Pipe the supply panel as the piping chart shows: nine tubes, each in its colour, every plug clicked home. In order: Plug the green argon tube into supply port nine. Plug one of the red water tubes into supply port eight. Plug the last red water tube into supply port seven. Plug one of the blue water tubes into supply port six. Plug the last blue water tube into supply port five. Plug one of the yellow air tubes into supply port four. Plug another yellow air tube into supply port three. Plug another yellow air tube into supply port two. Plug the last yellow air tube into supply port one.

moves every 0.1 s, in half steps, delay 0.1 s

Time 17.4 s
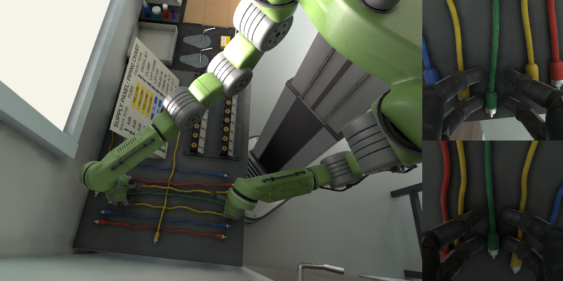C567 R426740296506600500499500400022t518481647i518519646m482519647r482481647e483662343 L523740285495600502525500597021t518519647i518482647m482482647r482519647e601683303

Lm500499500
L503510501
Rt500505500i500495500m500496500r500504500 Lt500495500i500506500m500504501r500496501
Lm500504501r500497501
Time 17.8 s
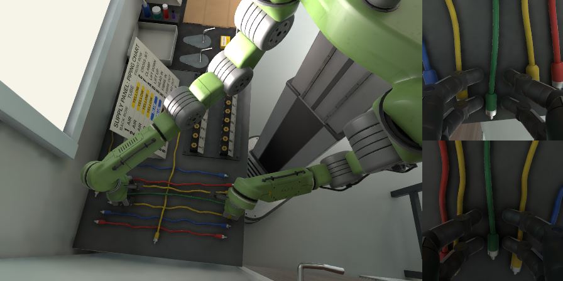C567 R426740296505600500499500400022t518481647i518519646m482519646r482481646e483662343 L523740285495600501525500597021t518519647i518482647m482482646r482518646e600683303

Rt500505500 Lt500495500r500496501
Rt500505500i500495500m500496501r500504501 Lt500495500i500506500m500505500r500495500
Rt500505500i500495500 Lt500495500i500506500m500505500r500495500
Rt500505500i500495500m500496501r500503501 Lt500495500i500506500m500505500r500495500
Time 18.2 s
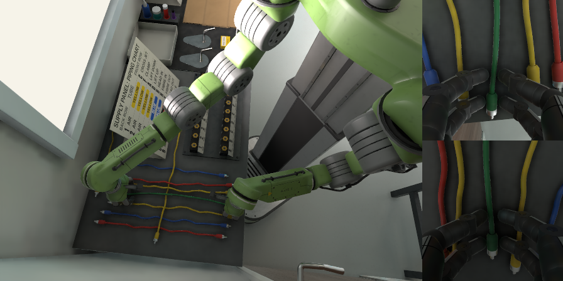C567 R426740296504600499499499400009t518488647i518513647m482515646r482485646e483662343 L523740285495600501525500597007t518512647i518489647m482485646r482515646e600683303

Rt500505500i500495500m500495500r500505500 Lt500495500i500506499m500505500r500496500
Rt500505500i500495500m500495500r500505500 Lt500494499i500507499m500499500r500501500
Rt500506500i500494500m500499500r500501500 Lt500493499i500507499m500499500r500501500
Rt500507499i500493499 Lt500497499i500504499m500501500r500499500
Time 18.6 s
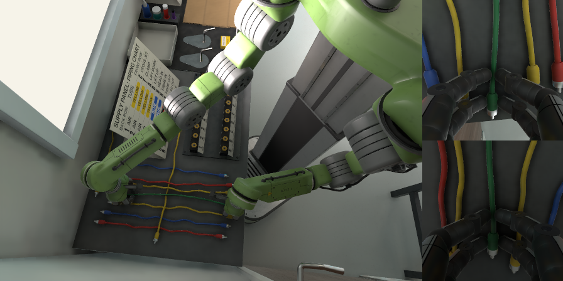C567 R426740296504600499499499400002t518492648i518510648m482514647r482487647e483662343 L523740285495600501525500597002t518509648i518491648m482486646r482514646e600683303

Rt500503499i500495499 Lt500484492i500522488m500520492r500480492
Rt500517491i500477488m500479491r500520491 Lt500471482i500539472m500537478r500463478
Rt500529481i500461473m500462477r500537477 Lt500463473i500549458m500546465r500454465
Rt500538472i500451458m500452463r500547464 Li500548459r500455466
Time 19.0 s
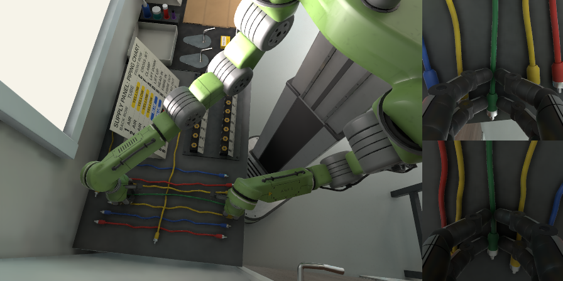C567 R426740296505600499500499400001t518492648i518509648m482512646r482488646e483662343 L523740285495600501525500597000t519508647i518492647m482488645r482511645e600683303

R503510503 Lm500545466
Ri500452460m500453464 Li500547460
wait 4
R503502503 L503502501
R503496503 L503494501
